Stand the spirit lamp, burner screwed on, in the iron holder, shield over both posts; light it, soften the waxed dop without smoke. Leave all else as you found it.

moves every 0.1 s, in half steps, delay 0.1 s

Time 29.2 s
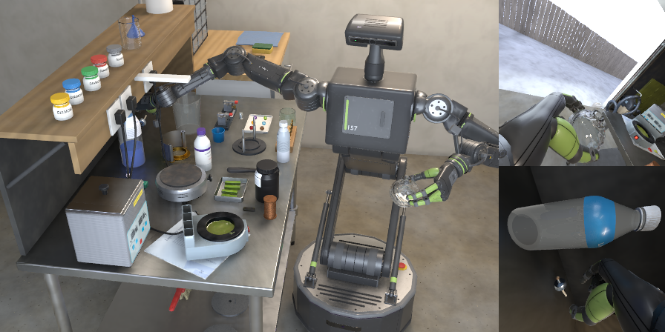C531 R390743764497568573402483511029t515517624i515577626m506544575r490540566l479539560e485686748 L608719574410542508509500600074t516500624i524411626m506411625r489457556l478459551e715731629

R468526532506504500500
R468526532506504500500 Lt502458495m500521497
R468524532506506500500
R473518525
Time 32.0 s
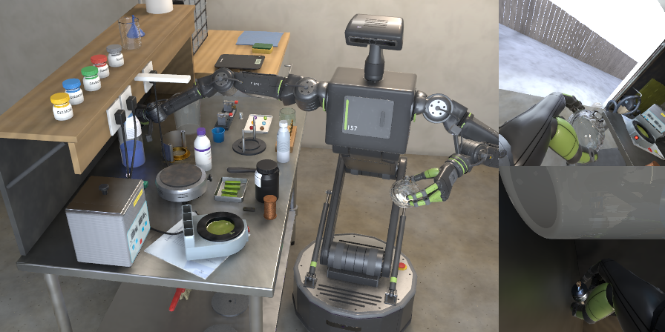C531 R382760775501563578403483516021t515522624i515572626m506544574r490540566l479539560e475701733 L608719573410542508509500600074t514500624i524411626m506410626r489457556l478459551e715731629

Rt500504500i499494500
Rt500504500i500494500 Lt504459495
Rt500505500i501493500
Rt500503499i501495499
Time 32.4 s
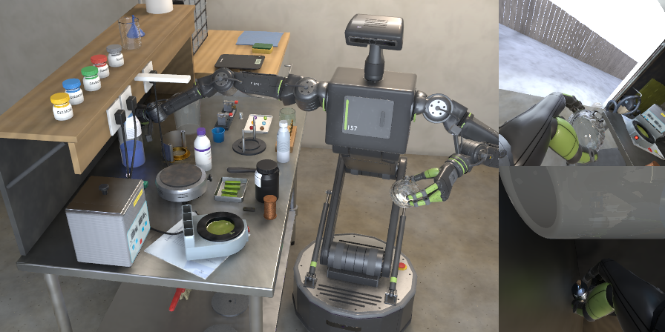C531 R382760775501563578403483516014t515526625i515566626m506544575r490540566l479539560e475701733 L608719573410542508509500600074t514500624i524411626m506410626r489457556l478459551e715731629

Rt501507498i501491497m500500498r500500498l500500498
Rt501510498i501490497m500500497r500500497l501500497
Rm500500497r500500497
Rm500500497r500500497l501501497
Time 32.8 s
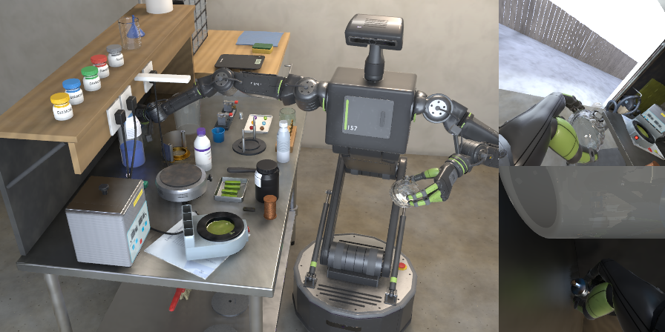C531 R382760775501563578403483516000t516535623i516556623m506544572r490540564l479539557e475701733 L608719573410542508509500600074t514500624i524411626m506410626r489457556l478459551e715731629

Ri500498500m500500497r500500497
Rt499499502i499503503m500500503r500500503l500500503
hold
Rt499501501i500499501
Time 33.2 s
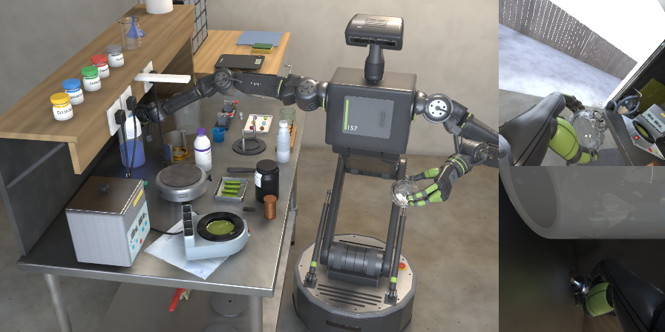C531 R382760775501563578403483516000t515536624i516557626m506544573r490540565l479539558e475701733 L608719573410542508509500600074t514500624i524411626m506410626r489457556l478459551e715731629

Rt500501500i500499500
Rt501507498i501493498 Lt505459495i498522498
Rt501511496i502489496m500500497r500500497l500500497
Rt501511496i502489496
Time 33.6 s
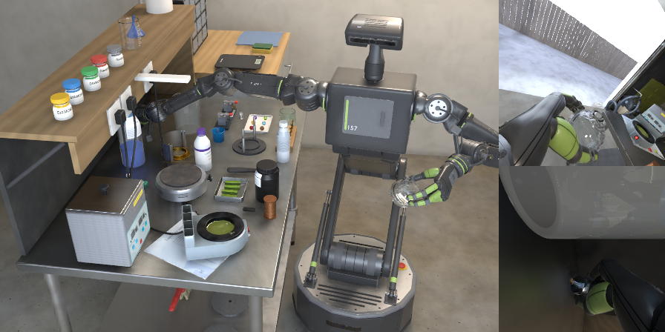C531 R382760775501563578403482516000t515538624i516555625m506544574r490540565l479539559e475701733 L608719573410542508509500600074t515500624i523411626m505411626r489457556l478459551e715731629

Rt501507498i501493498m500500497r500500497
Rm500500497r500500497l501501498
Rm500500497l501501498
Rm500500497r500500497l500501498
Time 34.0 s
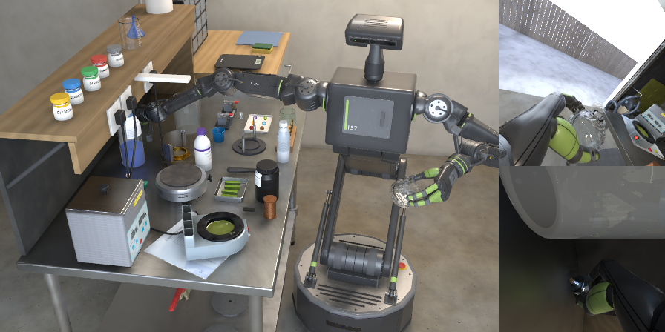C531 R382760775501563578403483516000t515539623i516553625m507544569r491540561l479540555e475701733 L608719573410542508509500600074t516500624i523411626m505411626r489457556l478459551e715731629

hold
Rm500500497r499501497l500500498 Lt502459495
hold
Rm500500497l500501498
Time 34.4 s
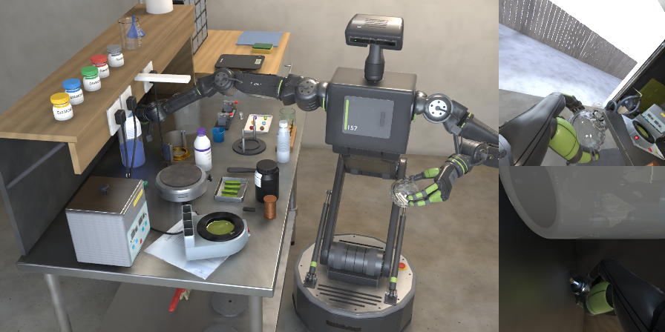C531 R382760775501563578403483516000t515539624i516553625m507544565r490541558l479540553e475701733 L608719573410542508509500600074t516501624i523412626m505411626r489457556l478459551e715731629

hold
Rm500501498r500501499
Lt501458495
hold
